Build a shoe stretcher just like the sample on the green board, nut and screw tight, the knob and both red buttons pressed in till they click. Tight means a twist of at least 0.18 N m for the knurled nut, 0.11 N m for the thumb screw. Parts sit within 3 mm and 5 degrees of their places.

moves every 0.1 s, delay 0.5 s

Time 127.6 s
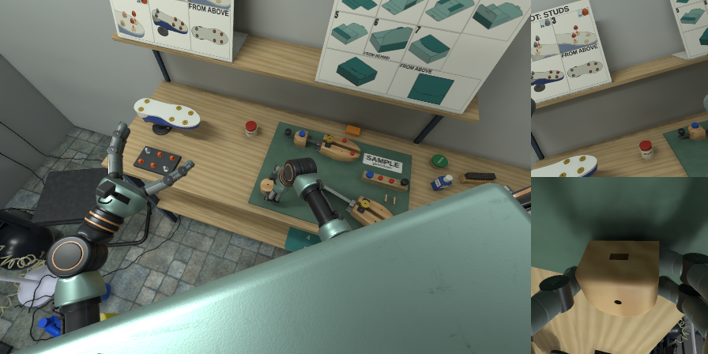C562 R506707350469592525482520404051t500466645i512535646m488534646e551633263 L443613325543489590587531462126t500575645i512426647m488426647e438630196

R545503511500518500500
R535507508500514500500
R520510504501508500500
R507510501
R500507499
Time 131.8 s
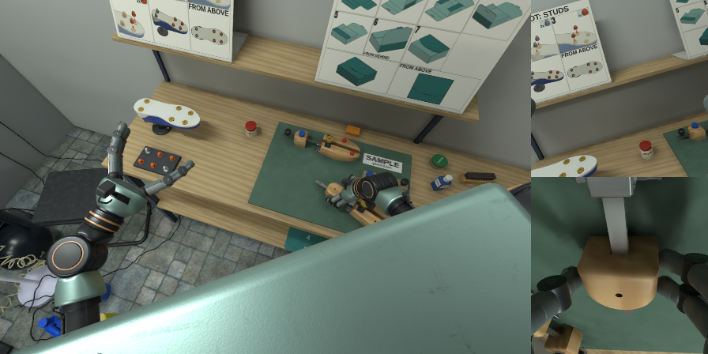C562 R564707345481592535438516423055t500464645i512536647m488536647e597621255 L442613325543490590587531462126t500575645i512426647m488426647e438630196

R548483528488509490500m500494500
R555495532484509492500t500505500i500495500m500495500
R555502532482508495500t500501500i500499500m500499500
R543513525484506498500t500507499i500496499m500494499
R529523516489505499500t500503500i500499500m500497500
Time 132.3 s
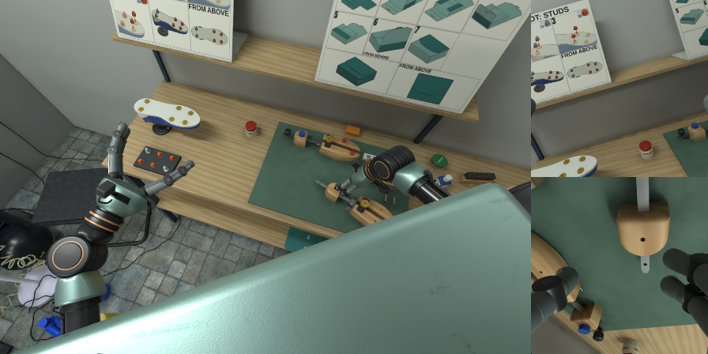C562 R572686350490595528434515426056t500464645i512536647m488536647e611610264 L442613325543489590587531462126t500575645i512426647m488426647e438630197

R514524506494502499500t500506499i500495499m500495499
R504518500t500499500i500500501m500500501
R500510498500500499500i500501500
Rt500498501
Ri500501500
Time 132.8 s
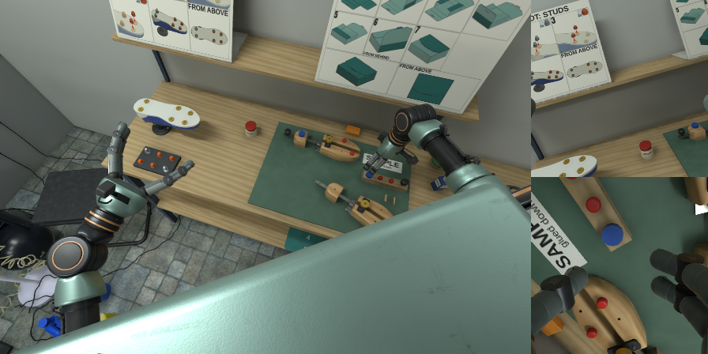C562 R594688362499600503426501432045t500468645i512530646m488531646e605610282 L442613325543490590587531462126t500575645i512426647m488426647e438629196

hold
R499500499
R498507499
R497514498
R497520498501499499500
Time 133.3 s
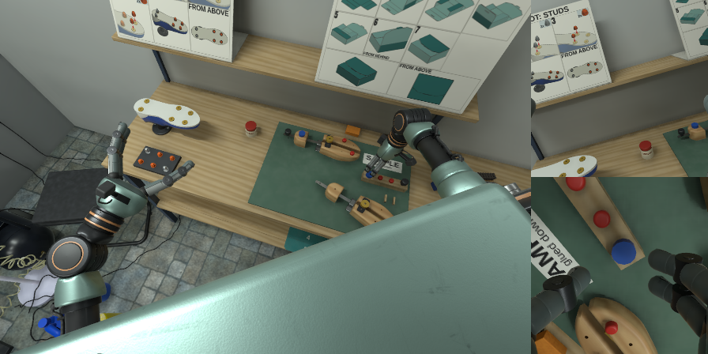C562 R597695364500600500425500433044t500469645i512530646m488530647e599613288 L442613325543490590587531462126t500575645i512426647m488426647e438629196

R498522498
R499520498
R500515499
R500508499
hold
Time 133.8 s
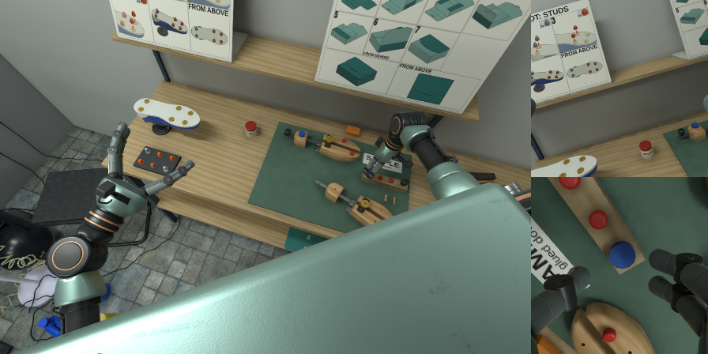C562 R596701364500600500426500433044t500469645i512530647m488530647e595615288 L442613325543490590587531462126t500575645i512426647m488426647e438629196

hold
Rt500504500i500496500m500495499
Rt500512500i500488500m500487499
Rt500512500i500488500
Rt500512500i500488500m500488500
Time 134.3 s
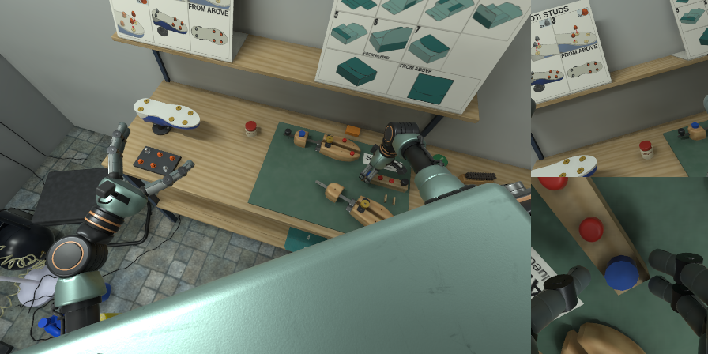C562 R596708363501600501426501433044t500469645i512530647m488530647e591617290 L442613325543490590587531462126t500575645i512426647m488426647e438629196

Rt500500499i500500499m500498499
Rt500501498i500501499m500496498
Rt500504497i500499498m500493497
Rt500507497i500496498m500491497
Ri500496499
hold
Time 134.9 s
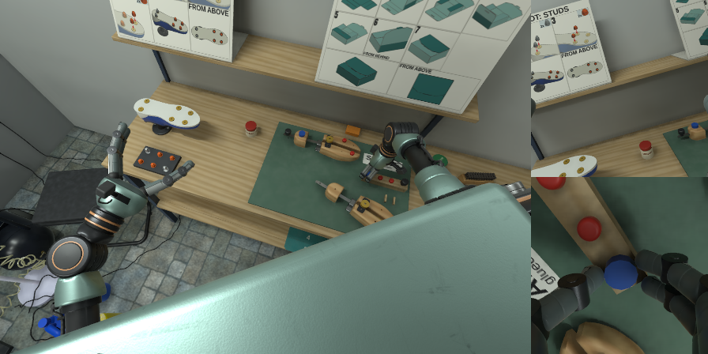C562 R596707363500600500426501433023t500481646i512518647m488524648e592617290 L442613325543490590587531462126t500575645i512426647m488426647e438630196

Rt500505499i500495499m500490497
hold
Rm500489497
hold
hold
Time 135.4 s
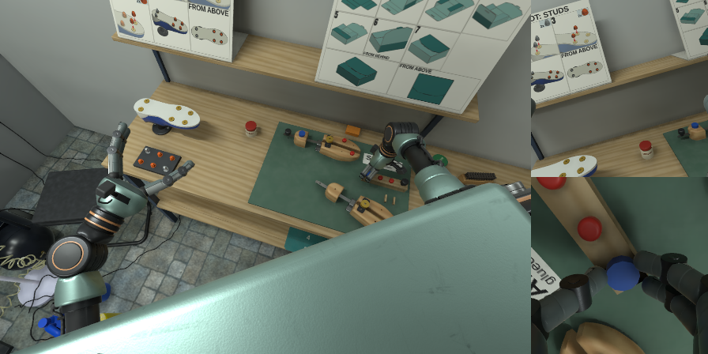C562 R596708363500600500426501433022t500483643i512518645m488525647e591617290 L442613325543490590587531462126t500575645i512426647m488426647e438630196

R500492500
R499485499500498500500
R492476495500494500500m500494499
R482472490500489500500t500504499i500496499m500499500
R465477482500485500500
R453486477499482499500t500505499i500495499m500498500
